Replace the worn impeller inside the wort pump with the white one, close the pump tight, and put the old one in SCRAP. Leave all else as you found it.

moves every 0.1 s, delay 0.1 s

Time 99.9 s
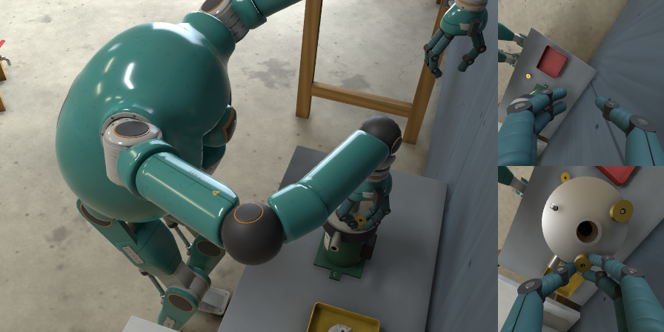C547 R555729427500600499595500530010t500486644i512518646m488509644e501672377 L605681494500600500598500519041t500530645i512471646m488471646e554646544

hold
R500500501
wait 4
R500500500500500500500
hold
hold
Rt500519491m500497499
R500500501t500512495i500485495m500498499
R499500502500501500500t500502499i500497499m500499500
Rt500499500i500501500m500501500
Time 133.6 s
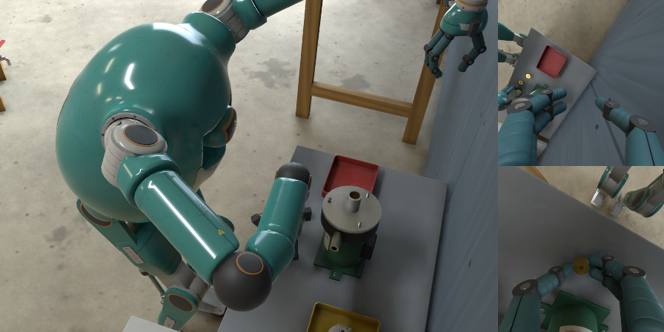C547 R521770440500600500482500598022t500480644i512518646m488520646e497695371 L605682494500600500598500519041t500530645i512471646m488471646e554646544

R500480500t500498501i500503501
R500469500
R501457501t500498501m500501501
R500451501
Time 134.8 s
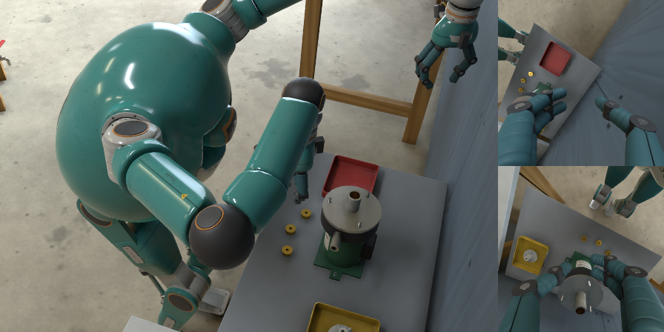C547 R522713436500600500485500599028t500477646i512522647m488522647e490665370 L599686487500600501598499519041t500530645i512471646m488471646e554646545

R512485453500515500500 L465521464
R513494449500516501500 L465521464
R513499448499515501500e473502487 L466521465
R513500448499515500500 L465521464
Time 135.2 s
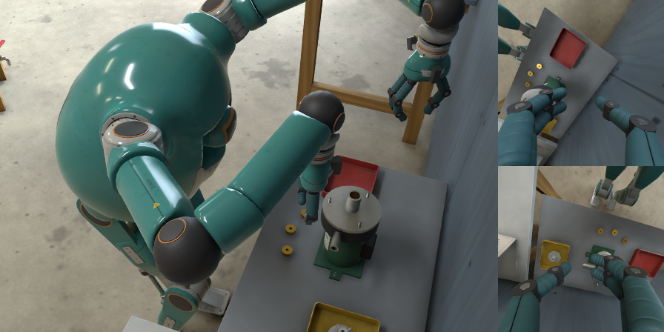C547 R528707415500600501506499600028t500477646i512522647m488522647e478664364 L584695472501600501598499519041t500530645i512471646m488471646e555646541

R512500449499515500500 L465521464
R512501450499514500500 L465521464e496501474
R511502455500513499500 L466521465e494500472
R507506470500509499500 L466520465
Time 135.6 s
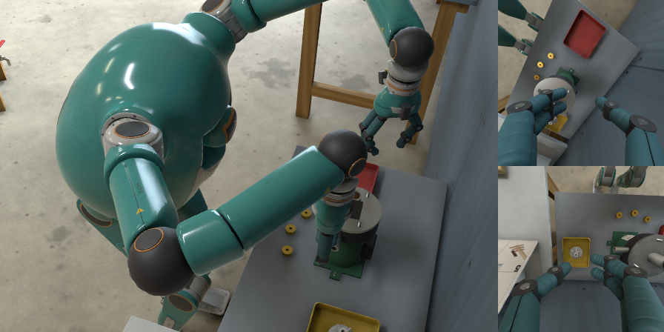C547 R533707394499600500527500596028t500477646i512522647m488522647e470666360 L569704456501600501598499519041t500530645i512471646m488471646e554647530

R503510486499504500500 L468519467
R502508495 L474518473
L481516481
L490513489
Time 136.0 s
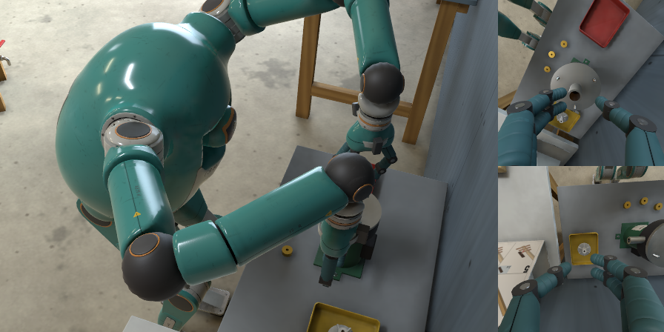C547 R535710387500600500533500594028t500477646i512522647m488522647e468667359 L556713443501600501598499519041t500530645i512471646m488471646e551649518

L496512496
L499507499
L500502500500500501500
hold
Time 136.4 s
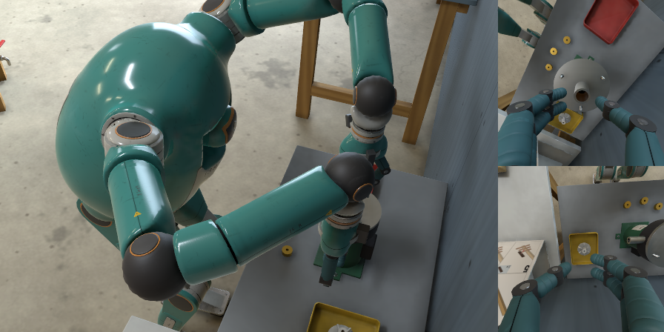C547 R535710388500600500533500594028t500477646i512522647m488522647e468667359 L554716441501600501598499519041t500530645i512471646m488471646e551651515

hold
hold
L502508500
L504516500
L504520500
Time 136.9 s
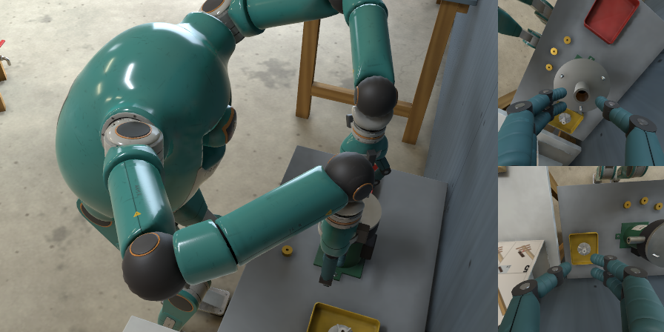C547 R535710388500600500533500594028t500477646i512522647m488522647e468667359 L554718441500600501598500519041t500530645i512471646m488471646e551651515

L502517499
L500510500
L499503500
hold
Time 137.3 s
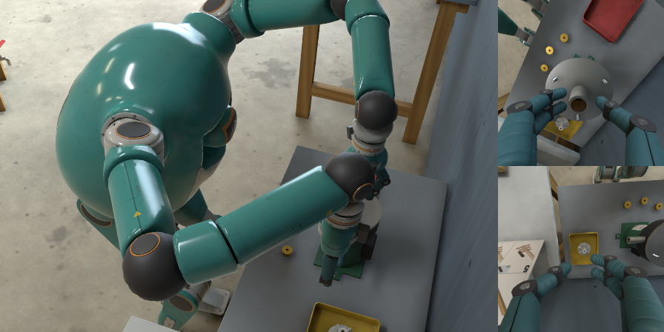C547 R535710388500600500533500594028t500477646i512522647m488522647e468667359 L556725441500600501598500519041t500530645i512471646m488471646e553655514

hold
L500500500t500492500i500507500m500507500
Lt500488500i500511500m500511500
Lt500488500i500511500m500511500
Lt500495500i500511500m500511500
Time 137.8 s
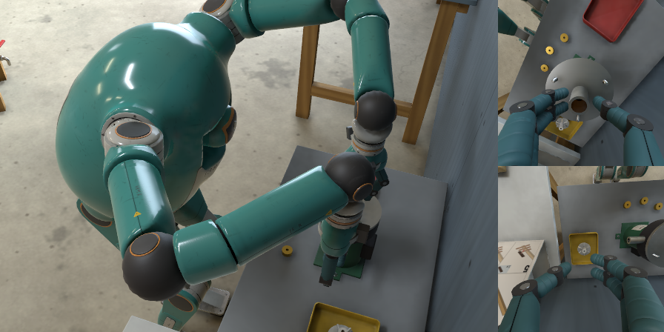C547 R535710388500600500533500594028t500477646i512522647m488522647e468667359 L555725441500600501598500519030t500524645i512476646m488476646e553655514

Lt500500499i500504500m500499500
Lt500488495i500506497m500508497
R500500500 Lt500476489i500514494m500516493
Lt500475489i500516493m500519493
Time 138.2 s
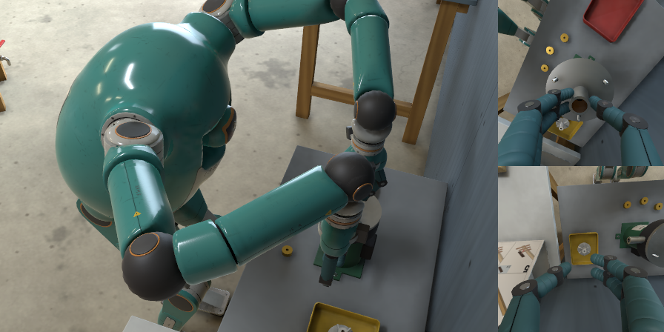C547 R535710388500600500533500594028t500477646i512522647m488522647e468667359 L555725441500600501598500519020t500519645i512482646m488480646e553655514

Lt500479491i500515495m500517494
L500498500t500478490i500516494m500519493
L500493500t500475488i500518493m500521492
L500486499t500472486i500521491m500524490
L500478499t500472484i500522490m500525489
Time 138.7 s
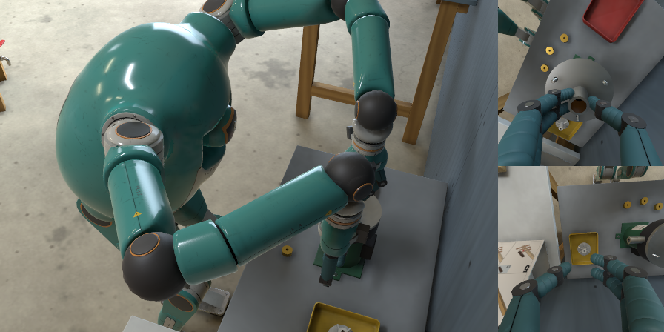C547 R535710387500600500533500594028t500477646i512522647m488522647e468667359 L556724441500600501598500519018t500517645i512483646m488480646e553655514

L501473502t500472485
L509468510
L518467519
L527472529
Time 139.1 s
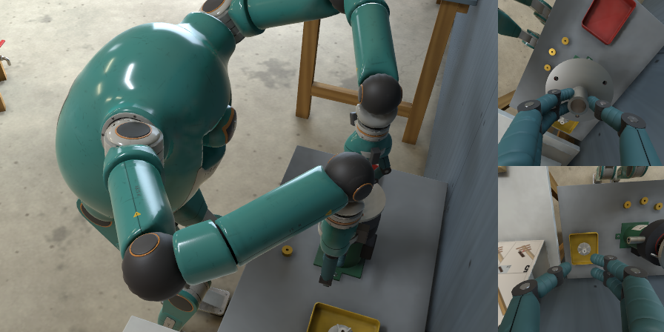C547 R535710387500600500533500594028t500477646i512522647m488522647e468667359 L557714442500600501598500519018t500516644i512483646m488480646e551650516

R500500502 L532477534
R502501507 L534479536
R505503515500498500500 L534478536
R510505526500496500500 L534478536e502496527
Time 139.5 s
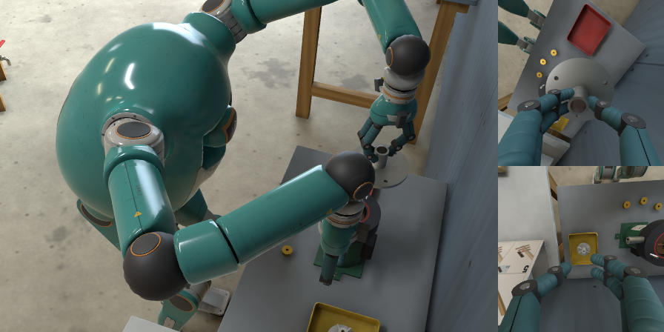C547 R535711389500600500533500594028t500477646i512522647m488522647e468667359 L570704456500600500598500519018t500516644i512483646m488480646e554648529

R513507536500495500500 L533479536e500495524
R515508542500494500500 L534479536500500499500e500496522
R516508545500494500500 L533478535e500498519
R517508546500493499500 L534478536e500499515
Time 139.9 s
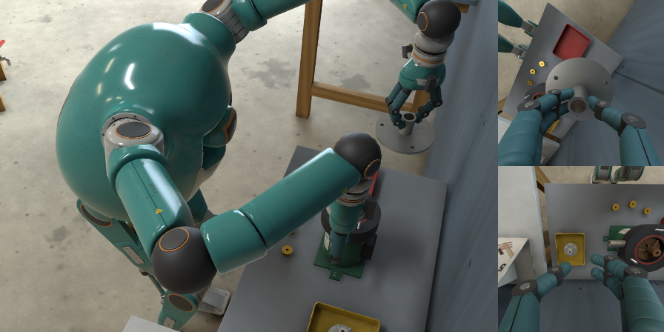C547 R540713403500600500526500597028t500477646i512522647m488522647e479668363 L585695472500600500598500519018t500516644i512483646m488480646e555646540

R517509546500493499500 L533479535e500500510
R516508546500494500500e534500523 L531479533e499499507
R516508545501494500500e533500525 L528481530e499499503
R515507541501494500500 L522485524
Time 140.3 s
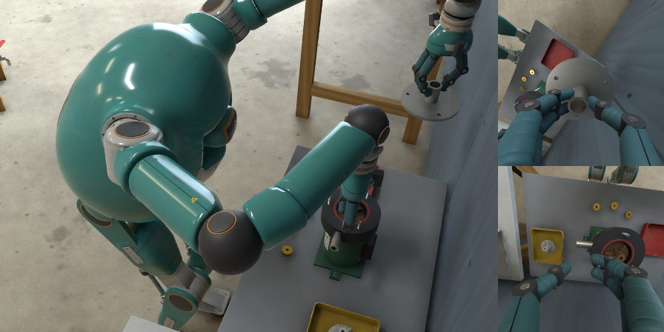C547 R548717423500600499516501599028t500477646i512522647m488522647e495669372 L599687487500600500598500519018t500516644i512483646m488480646e555646545

R513508535500495500500 L514490515
R508509525500496500500 L506494506
R504510515 L501496501
R502512506
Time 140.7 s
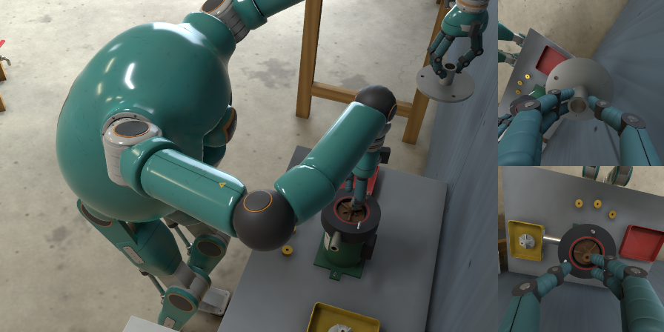C547 R553721439499600499509501600028t500477646i512522647m488522647e506670382 L606683495500600500598500519018t500516644i512483646m488480646e555646545

R500511501
R499507500 L499498500
hold
hold
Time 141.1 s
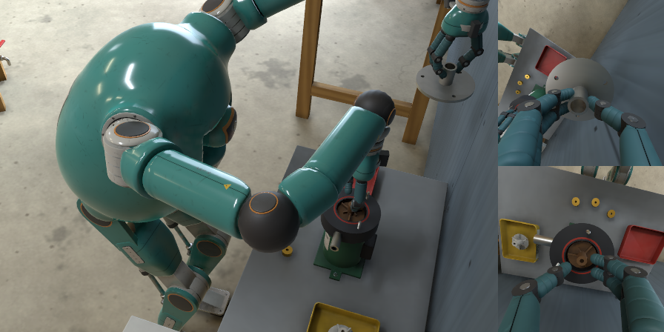C547 R554725440499600500508500600028t500477646i512522647m488522647e507672383 L606683495500600500598500519018t500516644i512483646m488480646e555646545

hold
hold
R500506499t500505500i500495500m500494500
R500513500
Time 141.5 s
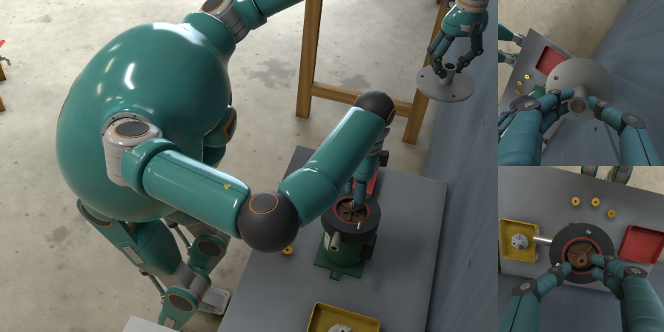C547 R554725440500600500508500600027t500477646i512522647m488522647e507673383 L606683495500600500598500519018t500516644i512483646m488480646e555646545

R499516500t500505500i500494500m500494500
R499513500t500505500i500494500m500494500
R500508500t500505500i500494500m500494500 Lt500473486m500526488
Rt500505500i500494500m500494500
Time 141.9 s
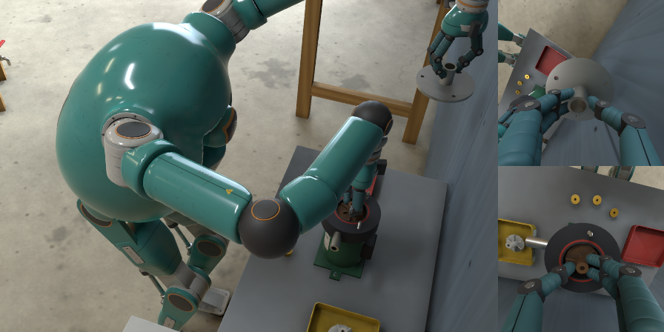C547 R554731440499600500508500600014t500484646i512515647m488514647e507676382 L606683495500600500598500519018t500516644i512483646m488480646e555646545

Rt500505500i500494500m500494500
Rt500500499i500499500m500497500
Rt500509496i500493497m500493497
Rt500517492i500487494m500487494
Rt500523488i500482491m500483491
Ri500483492
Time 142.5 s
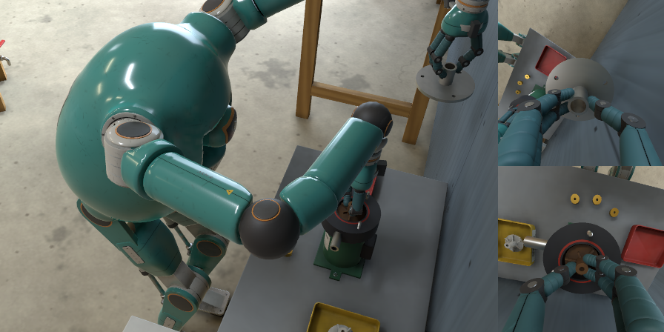C547 R554732440499600500508500600006t500487645i512511647m488509647e507676382 L606683495500600500598500519018t500516644i512483646m488480646e555646545

Rm500484492
Rt500521489
R499495500i500483492
R499491500
R499488500500500499500e498491500
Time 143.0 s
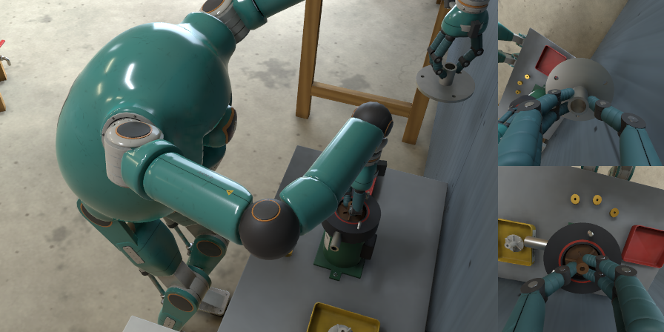C547 R554731440499600500508500600005t500488645i512511647m488509646e507676382 L606683495500600500598500519018t500516644i512483646m488480646e555646545

R499485500e498488501
R499483500
R500479500
R500479500
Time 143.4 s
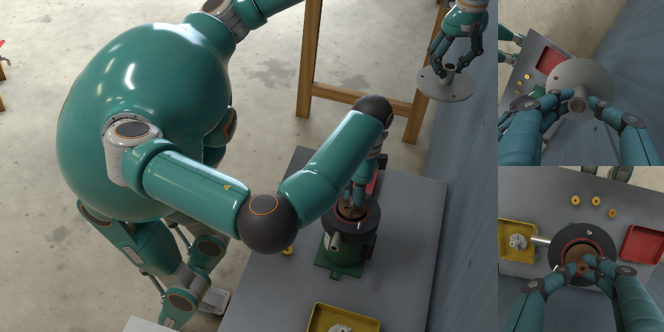C547 R554726440500600500508500600005t500488645i512511647m488509646e507673382 L606683495500600500598500519018t500516644i512483646m488480646e555646545

R499481500
R498492500
hold
R500501500
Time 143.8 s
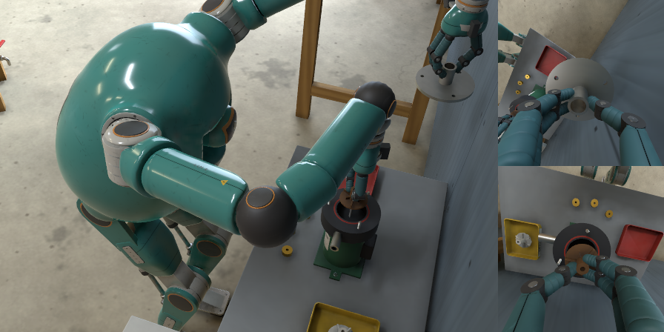C547 R553720440500600500508500600005t500488645i512511647m488509646e506670383 L606683495500600500598500519018t500516644i512483646m488480646e555646545

hold
R499498500
R500491500
R501484504
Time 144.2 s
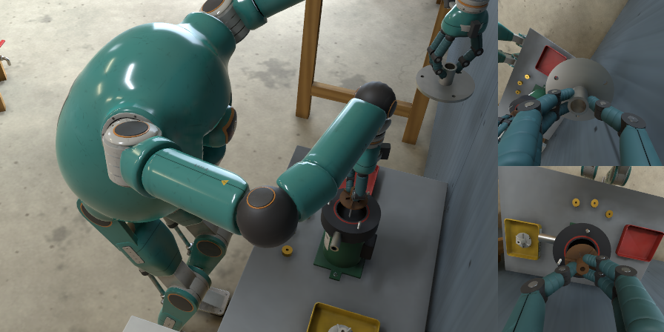C547 R554720440500600500508500600005t500488645i512511647m488509646e506670383 L606683495500600500598500519018t500516644i512483646m488480646e555646545

R504484518
R507487534
R510493545
R511498550e523496540
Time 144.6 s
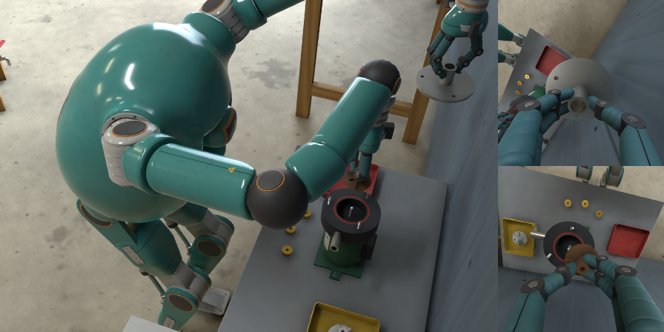C547 R556713450500600500508500600005t500488645i512511647m488509646e510667389 L606683495500600500598500519018t500516644i512483646m488480646e555646545

R512500552e522495545 Lt500474487
R512500552e519497546
R512501552e516499547
R512503550e513500548
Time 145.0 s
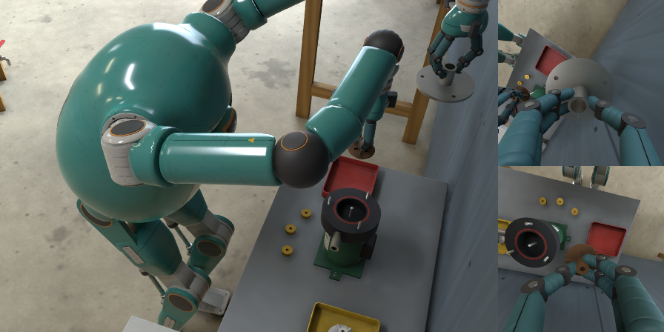C547 R561713473499600500508500600005t500488645i512511647m488509646e520665409 L606683495500600500598500519018t500517645i512483646m488480646e555647545

R511512547e510506544
R509523542e509513540
R506537529e507520525
R504547517e506525513
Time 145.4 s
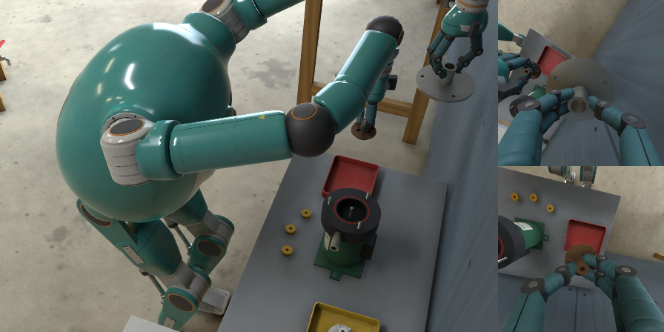C547 R566721493499600500508500600005t500488645i512511647m488509646e525668429 L606683495500600500598500519018t500517645i512483646m488480646e555647545

R502551506e505528502
R500551501e504528498
R499550500e503527498
R499545500e502524500
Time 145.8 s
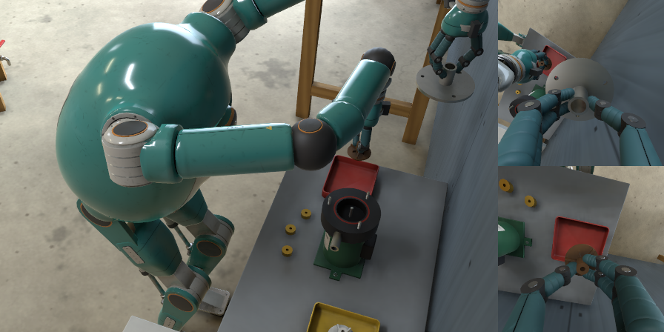C547 R566743495499600500508500600005t500488645i512511647m488509646e527680432 L606683495500600500598500519018t500517645i512483646m488480646e555646545

R499535499e501519500
R499526499e501514501
R500518500e500510501
R500513500e500508501
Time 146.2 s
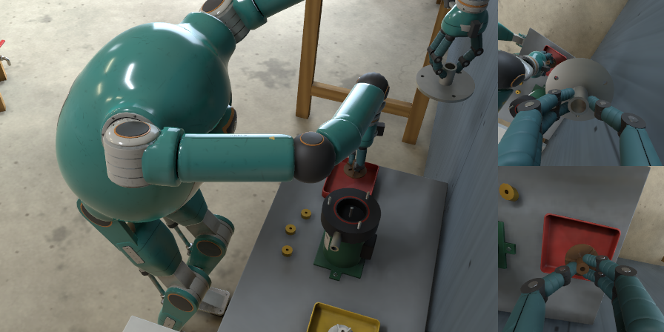C547 R566758495500600500509500600005t500488645i512511647m488509646e528688432 L606683495500600500598500519018t500517645i512483646m488480646e555646545

R500506500e500504500
Rt500520490i500482491e500502500
hold
Lm500527487
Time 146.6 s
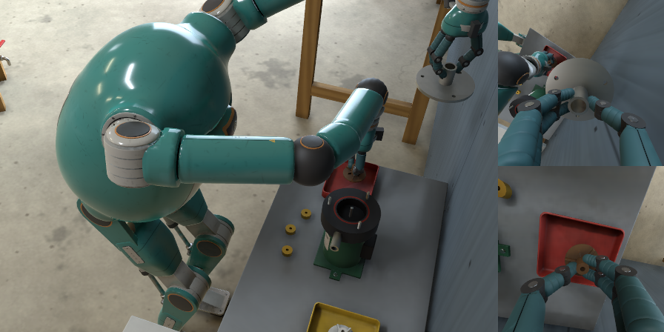C547 R566760495500600500509500600005t500488645i512510646m488509646e527691432 L606683495500600500598500519018t500517645i512483646m488480646e555646545

R499501500
R499502500
R500504500
R500505500
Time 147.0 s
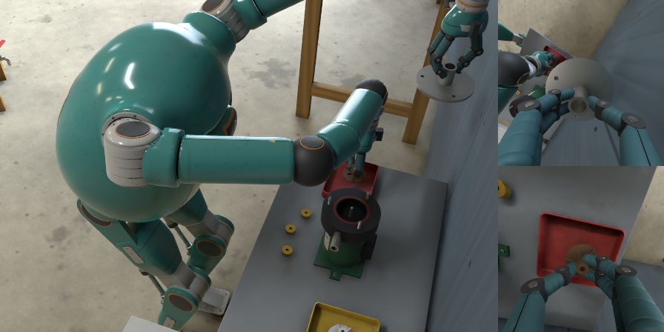C547 R566761495500600500509500600005t500488645i512510646m488509646e527691432 L606683495500600500598500519018t500517645i512483646m488481646e555646545

R499505500
R499504500
R500504500
R500505500
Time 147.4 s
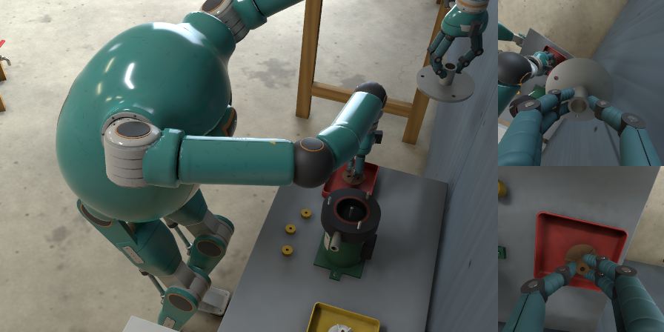C547 R566763495500600500509500600005t500488645i512510646m488509646e527692433 L606683495500600500598500519018t500517645i512483646m488481646e555646545

R499505500
R499505500
R500505500
R500497500
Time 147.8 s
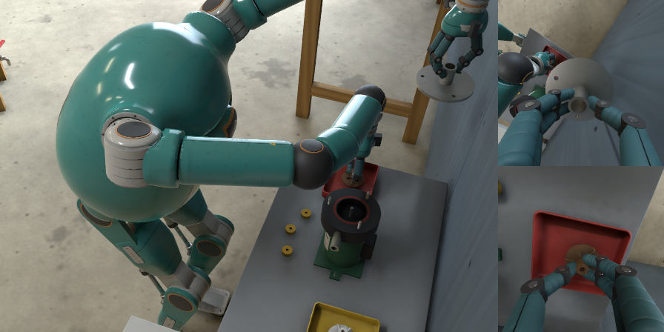C547 R566765495500600500509500600005t500488645i512510646m488509646e527694433 L606683495500600500598500519018t500517645i512483646m488481646e555646545

hold
R500498500
hold
hold
hold
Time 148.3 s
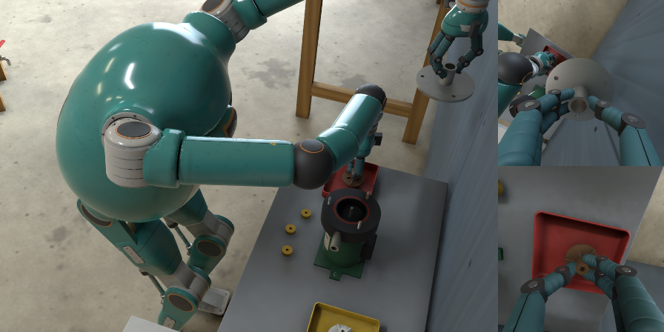C547 R566765495500600500509500600005t500488645i512510646m488509646e527693433 L606683495500600500598500519018t500517645i512483646m488481646e555646545

R500497500
hold
hold
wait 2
R499504500t500511496i500491496m500492497
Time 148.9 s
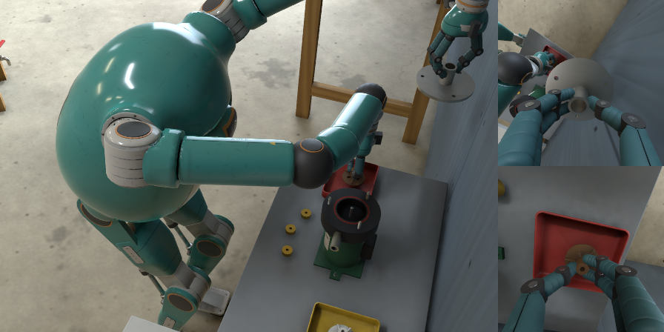C547 R566764495500600500509500600005t500488645i512510646m488509646e527693433 L606683495500600500598500519018t500517645i512483646m488481646e555646545

R500505500t500499500i500499500m500499500
Rt500499500i500501500m500501500
Rt500498500i500503500m500502500
R499499500t500497499i500504499m500504499
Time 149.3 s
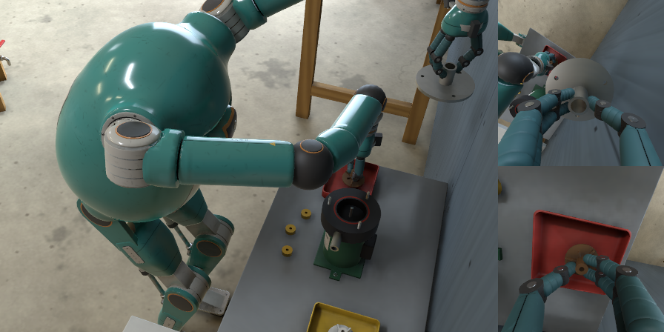C547 R566765495500600500509500600009t500485645i512512647m488510647e527694433 L606683495500600500598500519018t500517645i512483646m488481646e555646545

R499498501t500492500i500509500m500510500
R500493501t500491500i500510500m500513500
R500489501t500495500i500507500m500509500
R500484500i500503500m500504500
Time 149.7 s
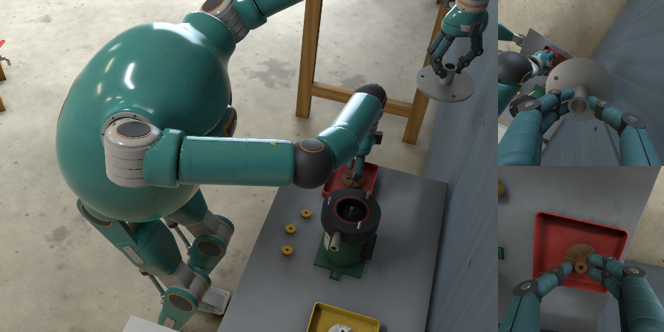C547 R566763495500600500509500600026t500477645i512521646m488520646e527693433 L606683495500600500598500519018t500517645i512483646m488481646e555646545

R499479500
R499467500
R499456500
R499450500e498469499
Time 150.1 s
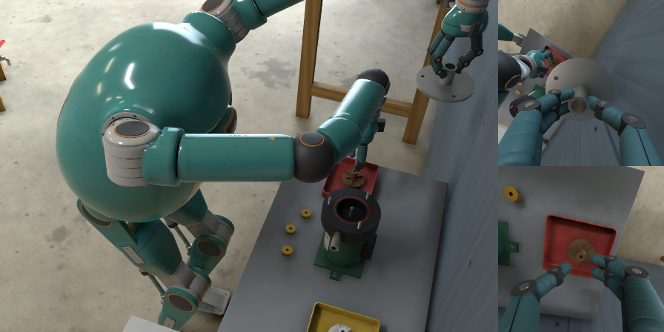C547 R566751495500600500508500600028t500477645i512522646m488522646e527688432 L606683495500600500598500519018t500517645i512483646m488481646e555646545

R499447499
R498447491
R496453480
R494464466
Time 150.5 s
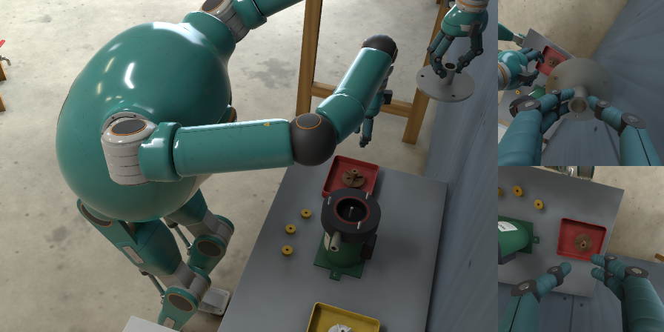C547 R566729493500600500508500600028t500477645i512522646m488522646e526675430 L606683495500600500598500519018t500517645i512483646m488481646e555646545

R491478455e491488458
R490490448e488493452
R490497446e485498451
R490500446e483502453
